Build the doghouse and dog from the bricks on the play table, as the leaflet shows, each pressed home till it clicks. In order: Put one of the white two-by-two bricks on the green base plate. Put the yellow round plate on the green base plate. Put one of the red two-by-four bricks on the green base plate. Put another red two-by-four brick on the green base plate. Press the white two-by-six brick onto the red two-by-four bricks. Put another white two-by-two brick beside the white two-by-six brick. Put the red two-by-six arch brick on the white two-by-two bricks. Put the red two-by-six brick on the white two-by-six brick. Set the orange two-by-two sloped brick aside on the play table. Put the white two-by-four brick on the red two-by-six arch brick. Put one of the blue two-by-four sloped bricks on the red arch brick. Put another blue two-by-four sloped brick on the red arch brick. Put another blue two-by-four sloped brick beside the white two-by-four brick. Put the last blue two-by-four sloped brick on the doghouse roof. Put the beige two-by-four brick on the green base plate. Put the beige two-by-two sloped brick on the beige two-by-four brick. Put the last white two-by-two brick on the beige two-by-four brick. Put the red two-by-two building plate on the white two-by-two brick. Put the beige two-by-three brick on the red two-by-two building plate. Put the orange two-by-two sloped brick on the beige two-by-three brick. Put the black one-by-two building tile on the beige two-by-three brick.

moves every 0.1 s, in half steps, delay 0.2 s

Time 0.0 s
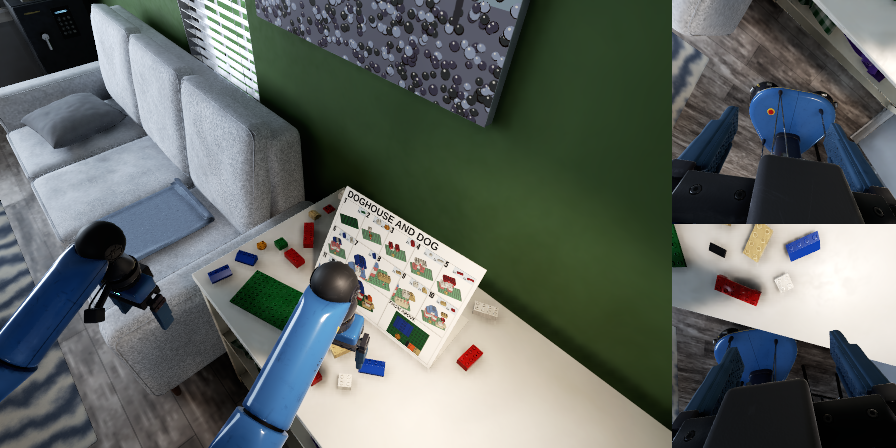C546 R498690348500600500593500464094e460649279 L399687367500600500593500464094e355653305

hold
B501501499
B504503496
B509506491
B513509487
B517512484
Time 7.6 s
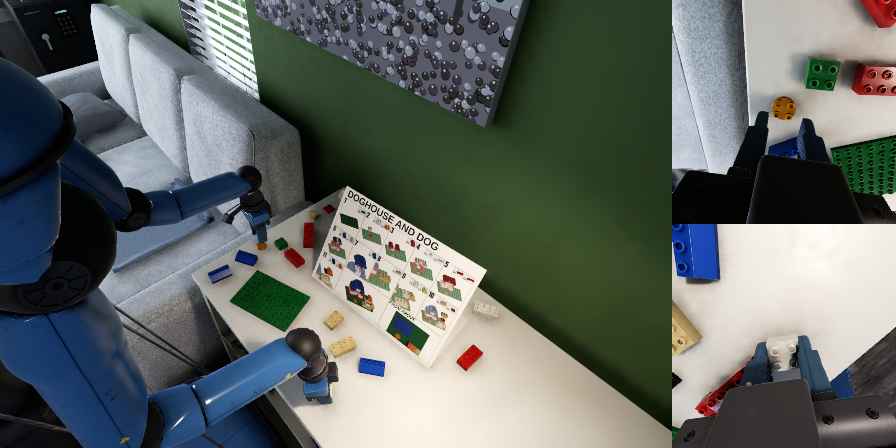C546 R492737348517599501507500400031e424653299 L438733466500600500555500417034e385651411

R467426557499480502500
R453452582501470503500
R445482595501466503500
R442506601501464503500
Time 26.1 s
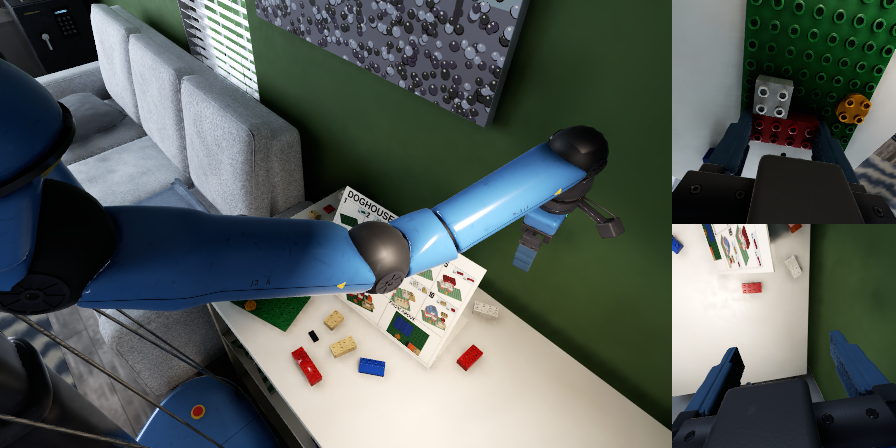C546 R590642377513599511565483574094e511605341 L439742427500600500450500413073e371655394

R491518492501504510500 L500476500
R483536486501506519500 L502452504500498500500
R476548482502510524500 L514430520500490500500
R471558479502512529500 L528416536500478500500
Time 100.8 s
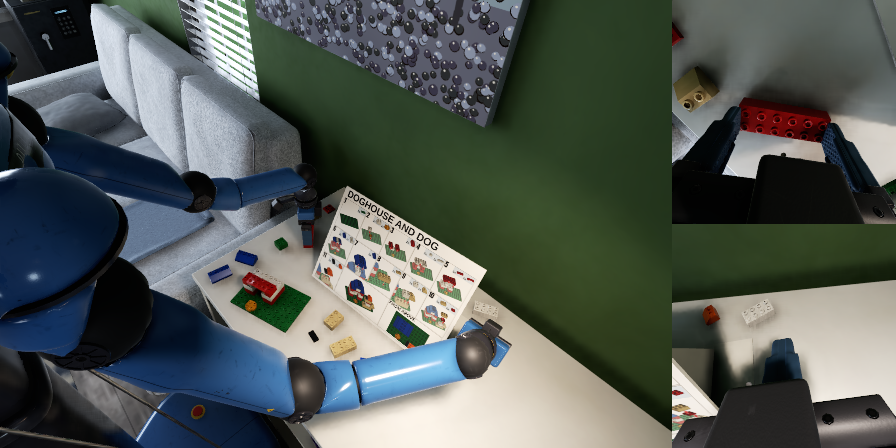C546 R590713372552564556573500432000e482667321 L475740476500600500502500400089e415655430

L500500500500500500490
L500500500500500500490
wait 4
L498478496500496500500
L492458486500490500500
L481454461500478500500
L467458437500464500500
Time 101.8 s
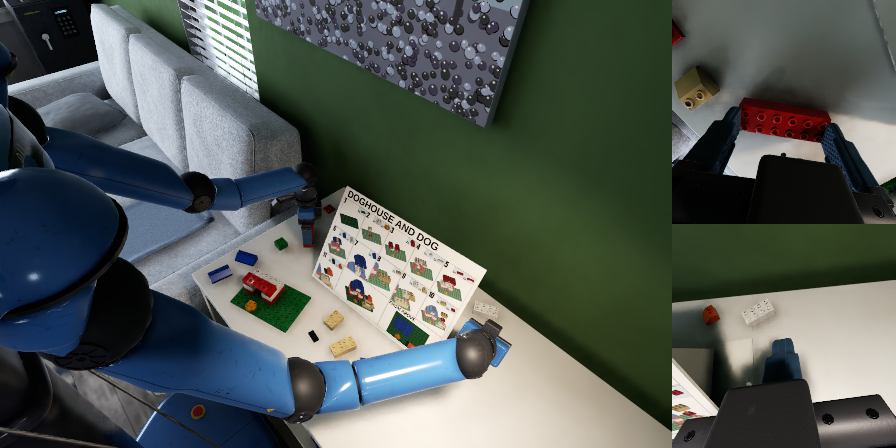C546 R590713372552564556573500432000e482667321 L475736476500600500505500400089e413658427

L456464420500454500500
L450468409497448501500
L449472404497444501500
L450474402499442502500
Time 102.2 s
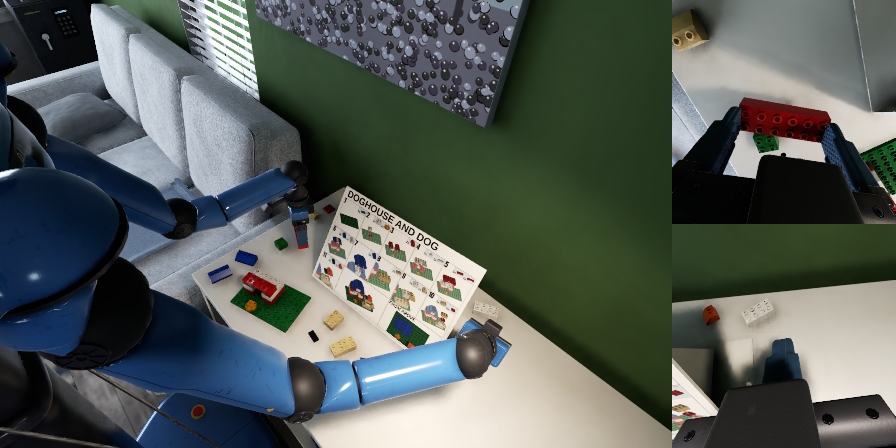C546 R590713372552564556573500432000e482667321 L467728461501600501533500406089e399670414

L451476405499444502500
L451480408497444501500
L455488417498450499500
L464500431500460500500
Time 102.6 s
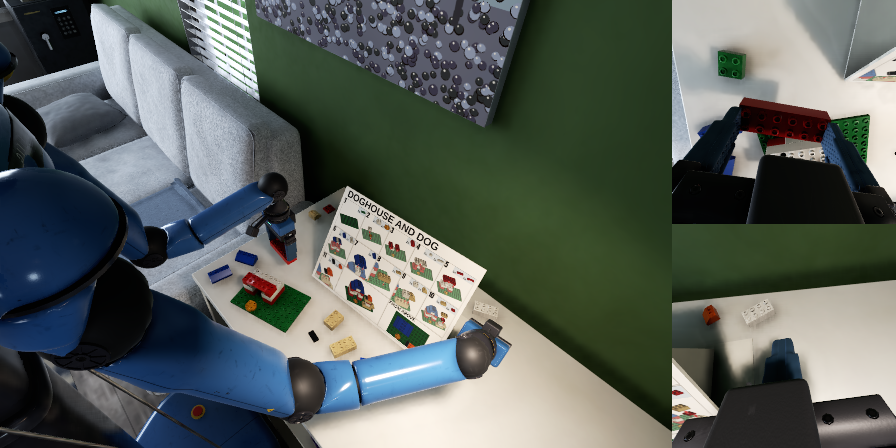C546 R590713372552564556573500432000e482667321 L456722440500600500570500428089e385677401

L476516454499474502500
L487532479497486501500
L495528493
hold
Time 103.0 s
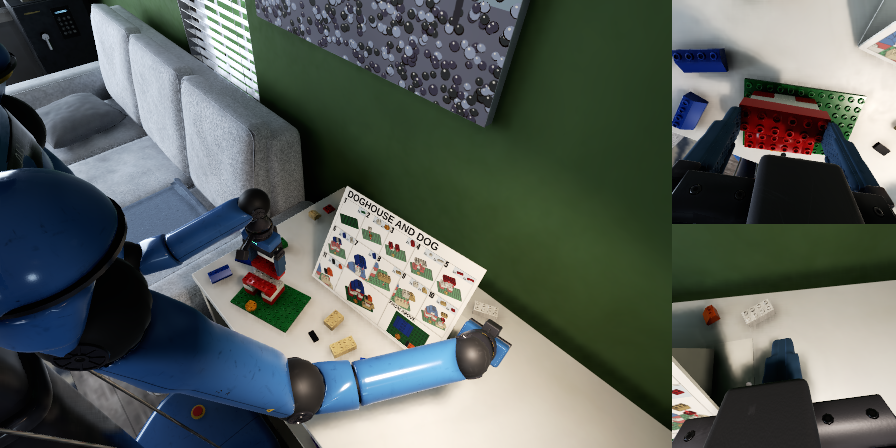C546 R590713372552564556573500432000e482667321 L449724427500600500586500450089e377679396

hold
hold
L499502495
L496504491
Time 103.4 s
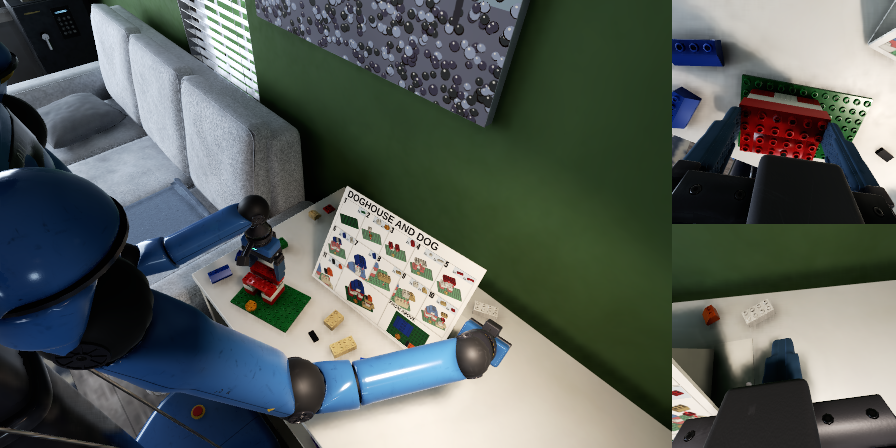C546 R590713372552564556573500432000e482667321 L449726427500600499587500450089e376679396

L497504494
L498502496
L499502497
L501506498
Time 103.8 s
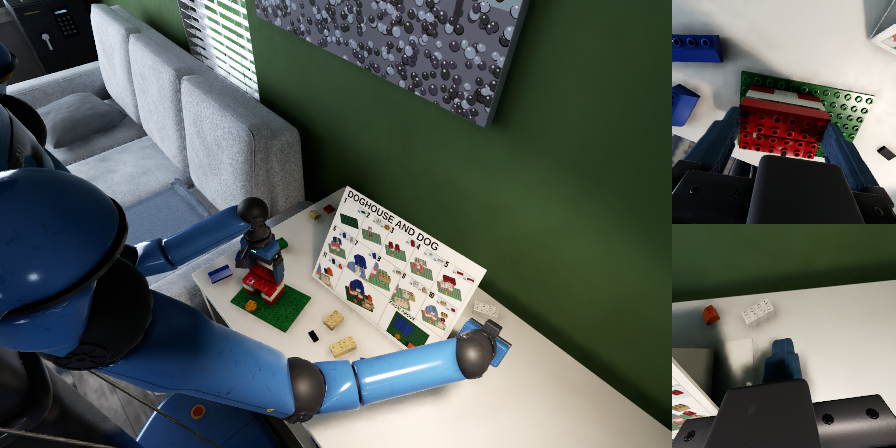C546 R590713372552564556573500432000e482667321 L448727426500600500586500450089e375679395

L498512499
L497518498
L497526498
L494532499
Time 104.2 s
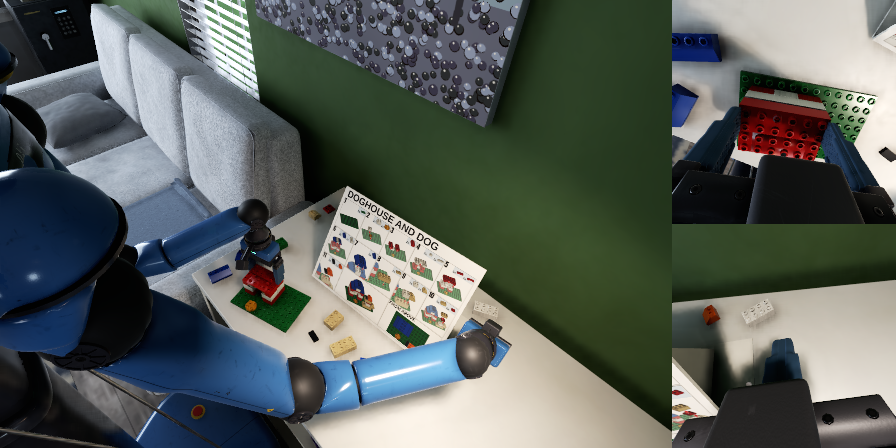C546 R590713372552564556573500432000e482667321 L448728426500600500586500450089e375679395

L492538498
L492538498
hold
hold
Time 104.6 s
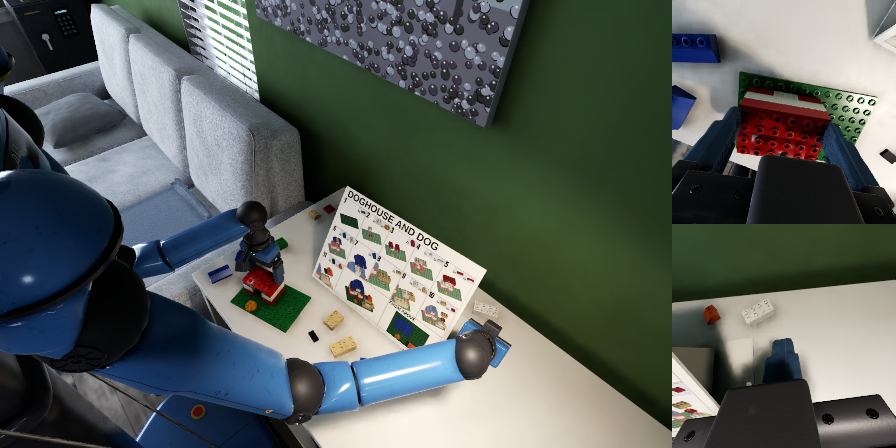C546 R589712372552564556573500432000e482667321 L448729426501600501587500450089e375679395

L497520498
L498506499497502501510
L498502499
hold
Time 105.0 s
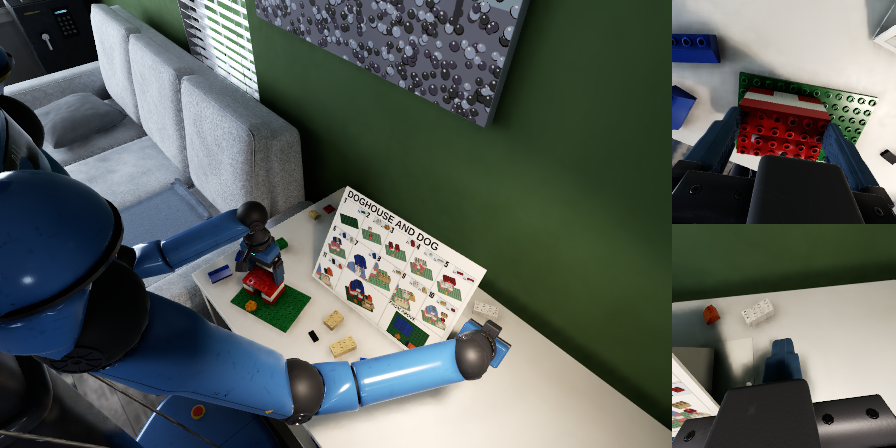C546 R590713372552564556573500432000e482667321 L448729426501600501586500450089e375679395

hold
hold
hold
R498500503 L500500500
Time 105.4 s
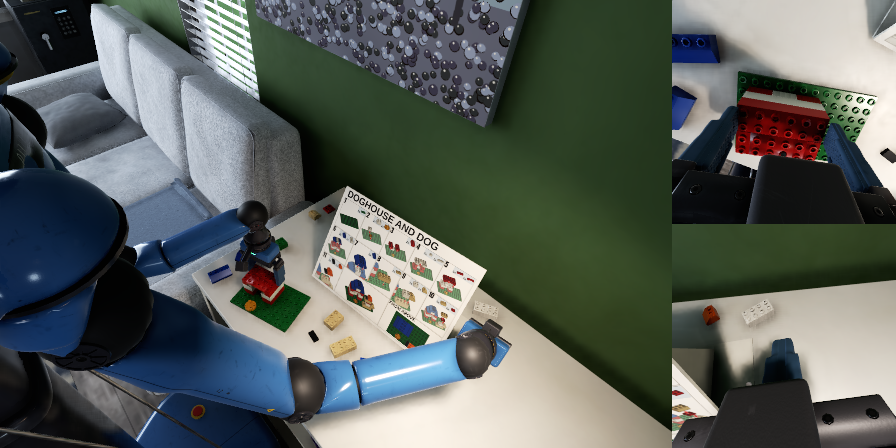C546 R590712372552564556573500432000e482667321 L448729425501600500586500449094e375679395

R487498515 L499484502
R472496528 L498466503
R469498531 L485458514
R474504525 L473458526
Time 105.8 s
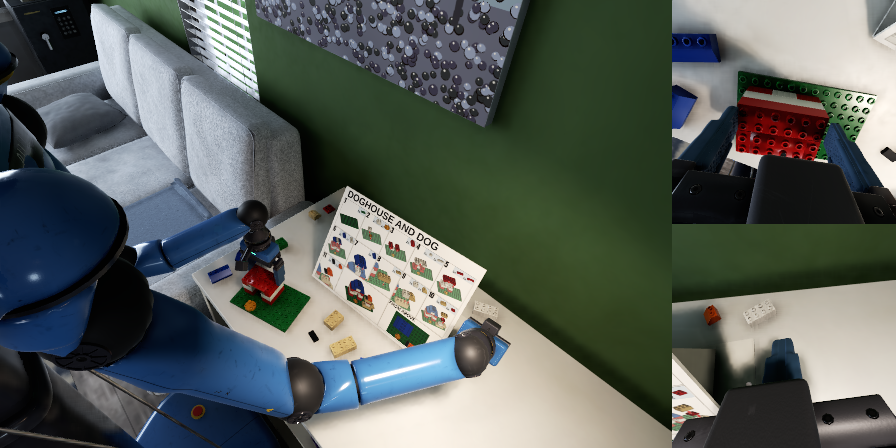C546 R587712376552564556573500432000e479668322 L448725426501600500586499449094e375679395

R487504515 L472476528
L480496523501498503500
L490502513
hold
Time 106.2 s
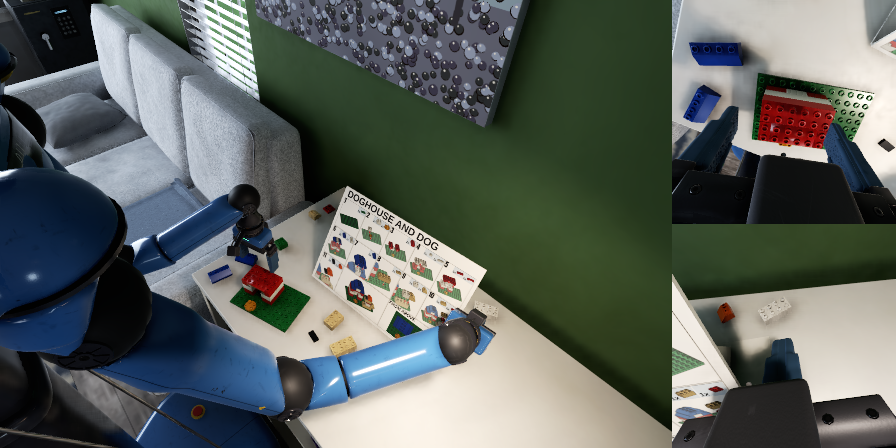C546 R583713379552564556573500432000e477669322 L443719431501600500586499449094e374679395

hold
hold
R490498506
R481498512
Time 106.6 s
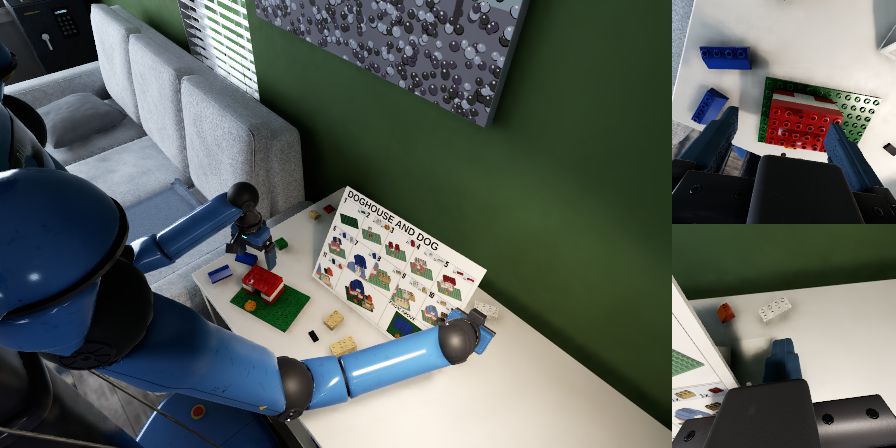C546 R584713379552564556573500432000e477669322 L442720432500600500586500450094e374679396

R478500515
R479498516
R478498518
R478498518
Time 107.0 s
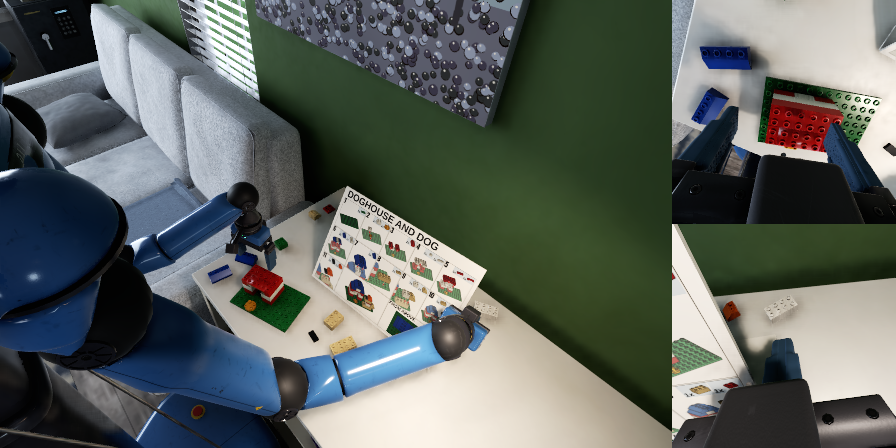C546 R579713382552564556573500432000e473671323 L442720432500600500586500450094e374679396

R475500520
R472500525
R471500527
R471498527
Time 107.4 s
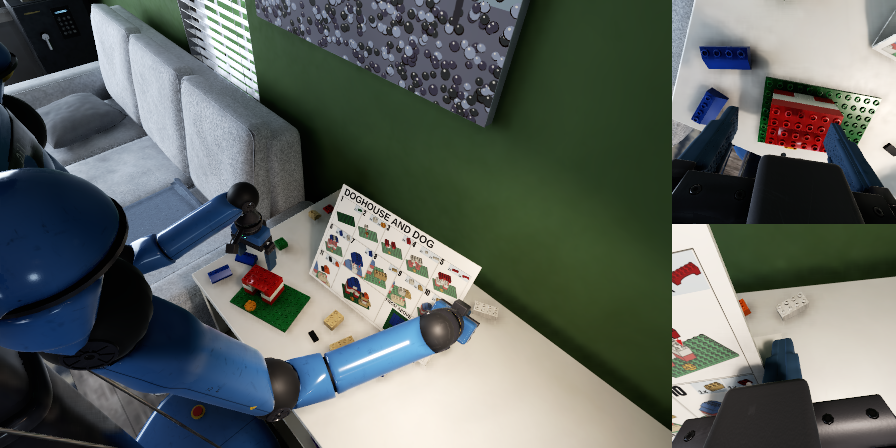C546 R575713386552564556573500432000e469672323 L442720432500600500586500450094e374679396

R471500527
R471500527
R472500525
R471500527
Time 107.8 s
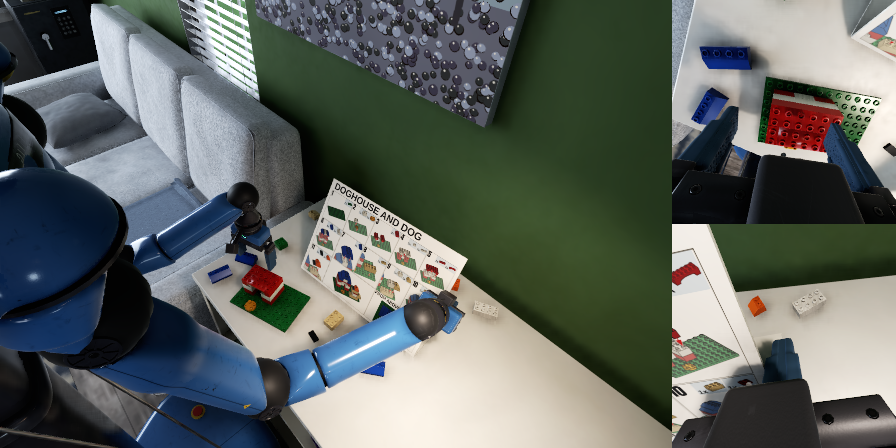C546 R568713392552564556573500432000e465674324 L442720432500600500586500450094e374679396

R471500527
R472500525
R472498525
R472498525
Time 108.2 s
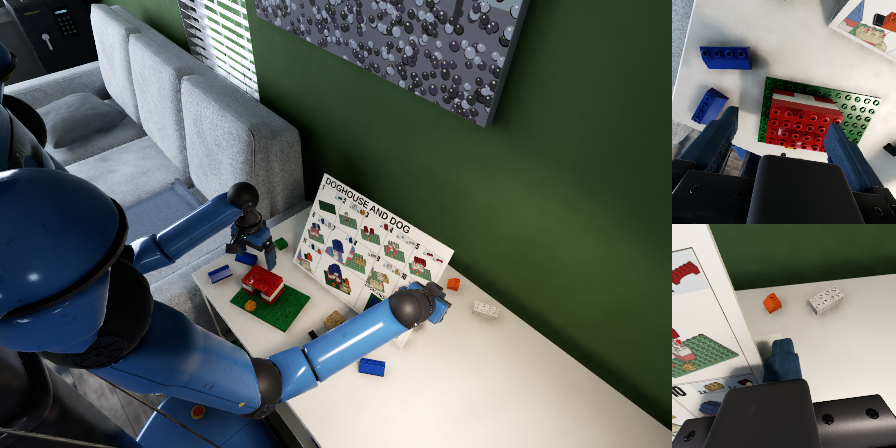C546 R562713398552564556573500432000e462675325 L442720432500600500586500450094e374679396

R472500525
R476500521
R494500506
R513500489
